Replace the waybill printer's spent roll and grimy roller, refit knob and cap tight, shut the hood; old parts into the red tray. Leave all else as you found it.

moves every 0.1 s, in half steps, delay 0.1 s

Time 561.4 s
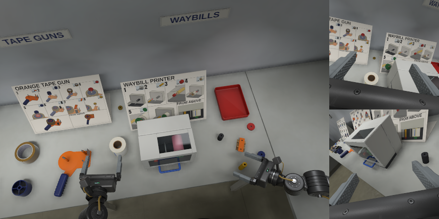C565 R578775316419537546557527578110e695767279 L441731311498529596600498503110e405719195

hold
R500496500 L500496500
R500486500e500486500 L500486500e500486500
R500474500e500474500 L500474500e500472500
R500460500e500460500 L501460498e500460500
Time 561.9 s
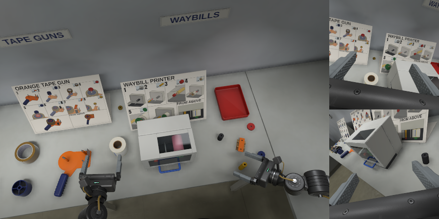C565 R578773316419537546557527578110e695766279 L441730311498529596600498503110e405719195

R501450498e500452503 L501450498e500458503
R501446498e499448504 L500444500e499456504
R500452500e500452503 L500450500e500458503
R499456502e499454502 L500456500e499458502
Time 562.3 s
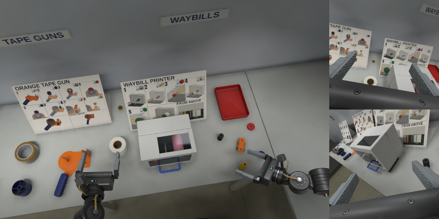C565 R578764316419537546557527578110e695757279 L441719311498529596600498503110e405710195

R500456500e500456500 L500458500e500456500
R500454500e500456500 L500456500e500456500
R501456498e500456500 L500454500e500454500
R500456500e500456500 L501456498e500456500
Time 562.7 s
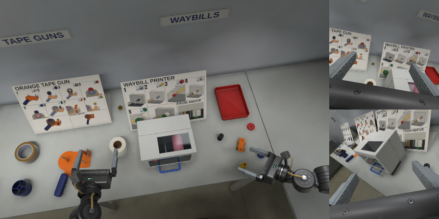C565 R578754316419537546557527578110e695747279 L441711311498529596600498503110e405701195

R500458500e501458498 L500458500e500456500
R500456500e501458498 L502456501e500456500
R500458500e500458500 L500456500e500456500
R500456500e500458500 L500458500e500458500
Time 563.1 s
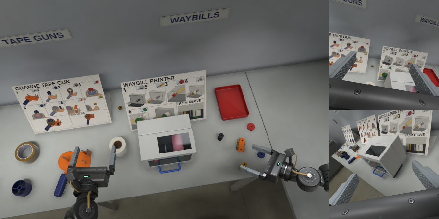C565 R578746316419537546557527578110e695738279 L441702311498529596600498503110e405692195

R500456500e500456500 L500458500e500456500
R500462500e501462496 L500462500e500454497
R500474500e501472493 L501472498e501460496
Le501478496
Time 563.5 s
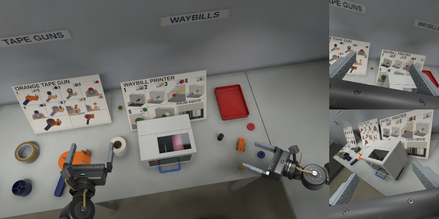C565 R578737316419537546557527578110e695730279 L441694311498529596600498503110e405683195

hold
hold
L499498502
hold
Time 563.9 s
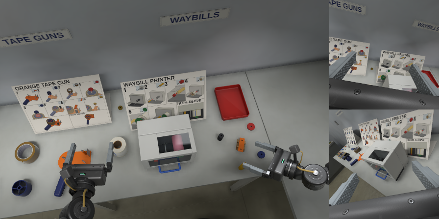C565 R578737316419537546557527578110e695728278 L441693311498529596600498503110e405680194

hold
B500500503
B500500515
B499500532
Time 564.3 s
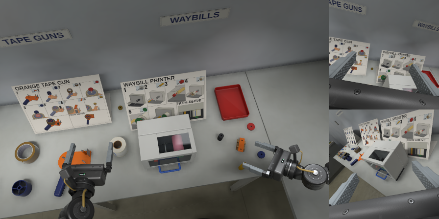C565 R577737316419537546556527578110e695728279 L440693310497529596600498503110e405680194

L495500496 B499500549
R494498498 B498500560
B498500567
B498500568
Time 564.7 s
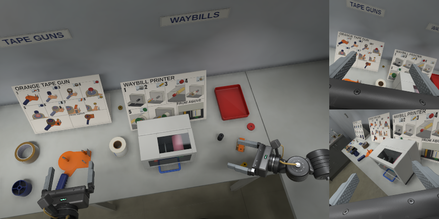C565 R559737316413537533544527585110e683728294 L425693290483529594598498518110e408680173

L501498499 B499500563
B499500552
B499500538
L502500503 B499500521
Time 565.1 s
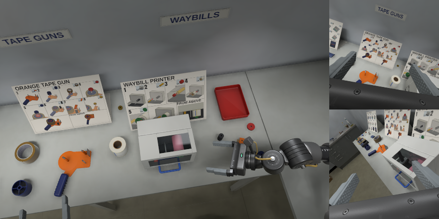C565 R539737313409537518529527592110e663728314 L411693264467529590594498535110e415680144

R503500501 L502500503
R504500502 L503500505
R504500502
hold
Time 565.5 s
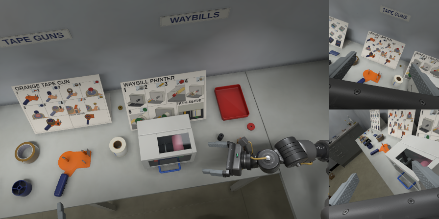C565 R537737312408537516527527592110e659728317 L410693260465529589593498537110e417680139

hold
hold
E497501
E479506
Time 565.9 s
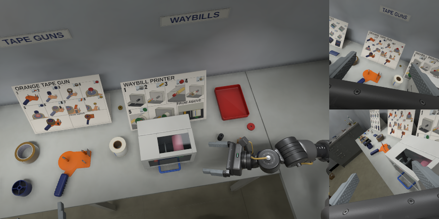C565 R537737312408537516527527592110e659728317 L410693261465529589593498537110e416680139

E449516
E415526
E391533
E384535
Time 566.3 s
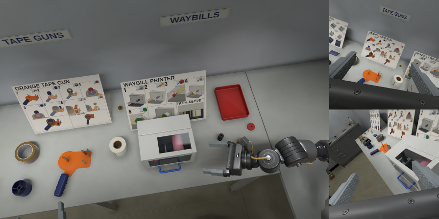C565 R537737313408537516527527592110e659728317 L410693261465529589593498537110e416680139

E397531
E427522
hold
hold
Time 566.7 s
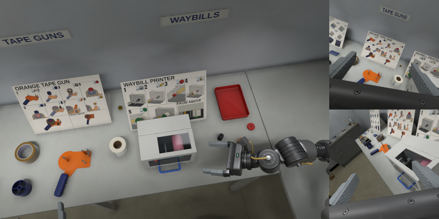C565 R537737312408537516527527592110e659728317 L410693261465529589593498537110e416680139

hold
hold
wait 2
R501500503 L502502501501500498460
R503504510 L506512506499504491460
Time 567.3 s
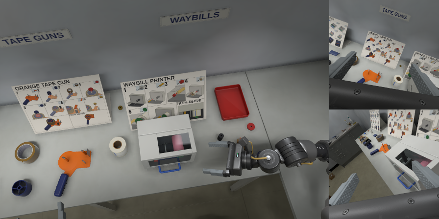C565 R537737312408537516527527592110e659728317 L410693261465529589593498537110e416680139

R507510522 L514526515497508480460
R515520541499502497500 L525552530492512461460
R522530563498504493500 L539574541489514447460
R528540582500506489500 L551592548486514438461
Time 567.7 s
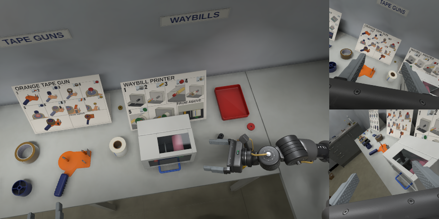C565 R538739317409537516527527592110e662729315 L412698264474536590593485533067e414683142

R535546595500510487500 L559600550485512435500
R538550598503516480500 L566600547483508441500
R541550599504522472500 L571598544482504447500
R544550598506526466500 L573594540484500454500
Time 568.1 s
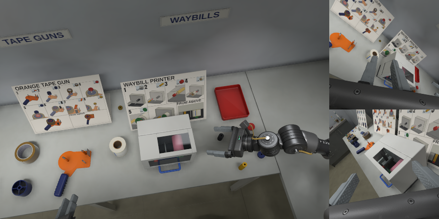C565 R545748335414546522536524590110e666727313 L424718273501551586581449529028e408697155

R544550598505530461500 L573594538483498458500
R540546590507528462500 L575592535484496462500
R536538578506526466500 L577592535485496465500
R527528556505518474500 L577590533486494468500
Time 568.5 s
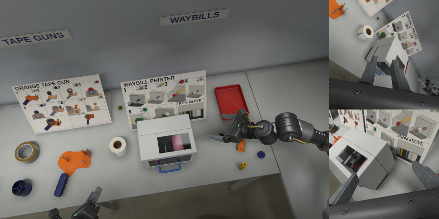C565 R554758354433564539556509582110e660723318 L439737281517557580562431537028e405713171

R518518534504512482500 L579590534485494469500e514570564
R509508516 L578590532485492471500
L576590531485492471500
L576592531485494469500
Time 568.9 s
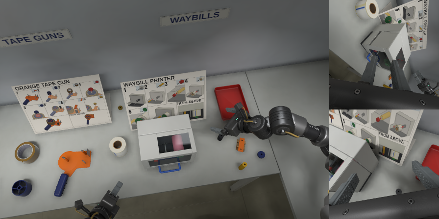C565 R558762363446571546564499577110e656722321 L455756289526561575544423547028e408728184

L575592533483494469500
L575592535483494469500
L573590534483494469500
L573592534483494469500
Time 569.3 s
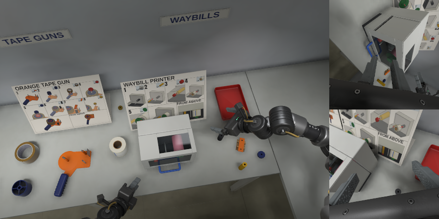C565 R558762363446571546564499577110e656722321 L470775295537562569525422557028e416744194

L572592536483494469500
L572592536483494469500
L570590537482494468500
L564582535483494471500
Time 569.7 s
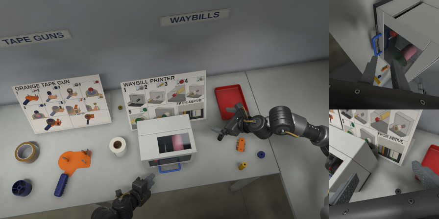C565 R558762363446571546564499577110e656722321 L485794303548561563505426567028e428758202

L558572533486494474500
L543554523490496481500
L528534516493498489500
L510514508496498494500
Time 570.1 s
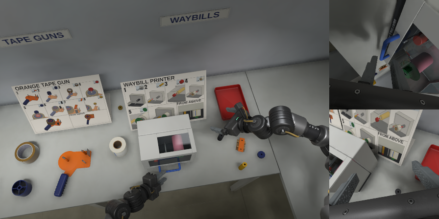C565 R558762363446571546564499577110e656722321 L497809309557557559489434575028e439767209

L503504503
hold
hold
L503502503
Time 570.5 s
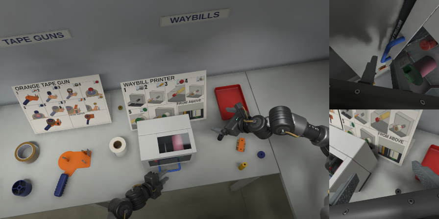C565 R558762363446571546564499577110e656722321 L499811310558557558487436576028e441768211

L508508507
L514516514
L521520520
L524522523
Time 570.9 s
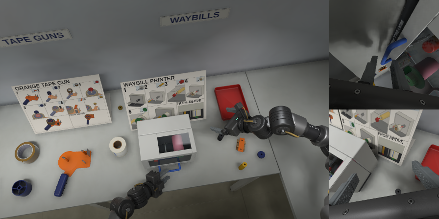C565 R558762363446571546564499577110e656722321 L501813312558557558487436576028e442769212

L524522523
L516516516
L509508510
L503504503
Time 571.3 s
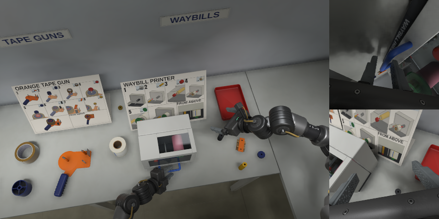C565 R558762363446571546564499577110e656722321 L505817316558557558487436576028e447770217

hold
hold
L500500500500500500478
hold
hold
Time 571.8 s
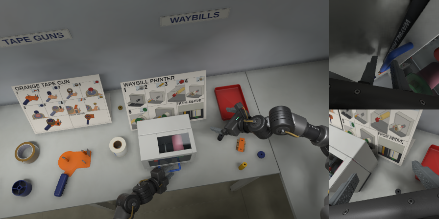C565 R558762363446571546564499577110e656722321 L505817317558557558487436576026e447770217

hold
L501500496
L501492490
L503480480
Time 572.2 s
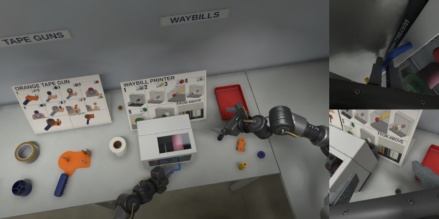C565 R558762363446571546564499577110e656722321 L505817317558557558487436576010e447770217

L506458464502500501504
L508438452
L510418446502502501500
L509406450
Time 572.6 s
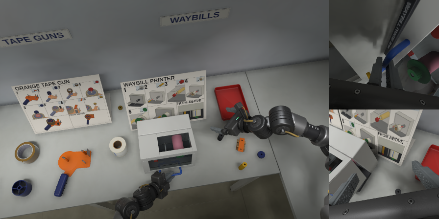C565 R558762363446571546564499577110e656722321 L506808309557557559486436576010e444770212

L506396458
L506392466
L504388478
L501386490
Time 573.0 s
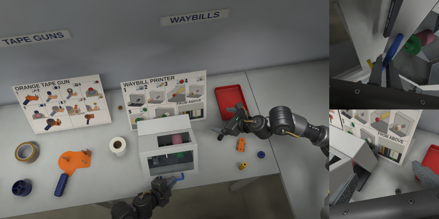C565 R558762363446571546564499577110e656722321 L508788300557558558487436576010e436765209

L499386502
L497386514
L495388528
L493392538
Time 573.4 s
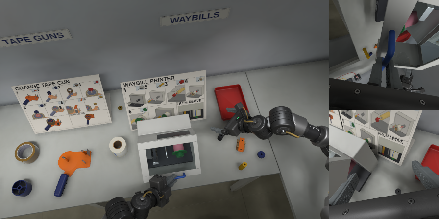C565 R558762363446571546564499577110e656722321 L508766299558558558487436576010e430753219

L490394552
L490400560e489412568
L488408570e491408562
L487416580e500416559
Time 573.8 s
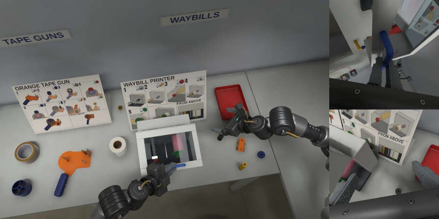C565 R558762362446570546564499577110e656722321 L506745308558557558488436576010e426737232

L484424588
L484432594
L481442602
L483452604
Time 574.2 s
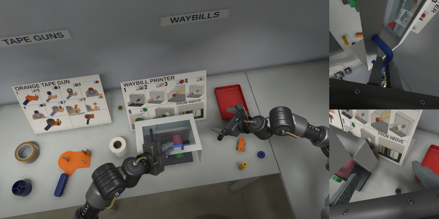C565 R558762362446571546564499577110e656722321 L504729324559557557488436576009e428722244

L483464598500496500500
L484474588
L488484572498496499500
L490490552
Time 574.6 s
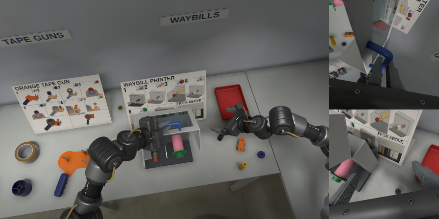C565 R558762363446571546564499577110e656722321 L501722342559558557488437576010e435711255

L493494532
L496496518500496500500
hold
hold
